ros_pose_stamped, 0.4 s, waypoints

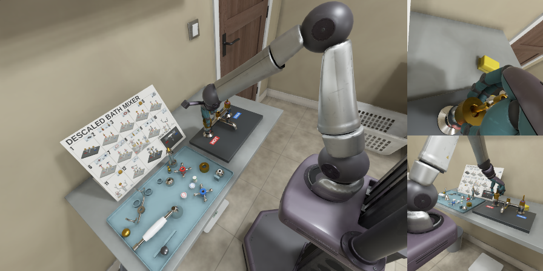R 581 -19 929, 0 1 -100, 76 -65 -1, 33, tips 14 22 124, 24 70 125, 6 71 125, -10 43 56, -22 42 51. Base. Camera 121 470 1504, 50 -50 -71, -76 -65 -9
pose: {position: {x: 0.5806, y: -0.0191, z: 0.9286}, orientation: {x: -0.908, y: -0.420, z: -0.004, w: 0.005}}
gripper: {position: 0.0334}
thumb: {thumb_x: 0.0142, thumb_y: 0.0222, thumb_z: 0.1240}
index: {index_x: 0.0243, index_y: 0.0700, index_z: 0.1251}
middle: {middle_x: 0.0061, middle_y: 0.0713, middle_z: 0.1252}
ring: {ring_x: -0.0098, ring_y: 0.0432, ring_z: 0.0561}
little: {little_x: -0.0217, little_y: 0.0417, little_z: 0.0507}
base: {forward: 0.0000, left: 0.0000, turn_left: 0.000}

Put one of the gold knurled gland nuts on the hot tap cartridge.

pose: {position: {x: 0.5807, y: -0.0167, z: 0.9289}, orientation: {x: -0.990, y: -0.138, z: -0.001, w: -0.003}}
gripper: {position: 0.0350}
thumb: {thumb_x: 0.0138, thumb_y: 0.0200, thumb_z: 0.1240}
index: {index_x: 0.0248, index_y: 0.0722, index_z: 0.1255}
middle: {middle_x: 0.0060, middle_y: 0.0733, middle_z: 0.1252}
ring: {ring_x: -0.0099, ring_y: 0.0434, ring_z: 0.0560}
little: {little_x: -0.0214, little_y: 0.0417, little_z: 0.0507}
base: {forward: -0.0001, left: -0.0001, turn_left: 0.000}
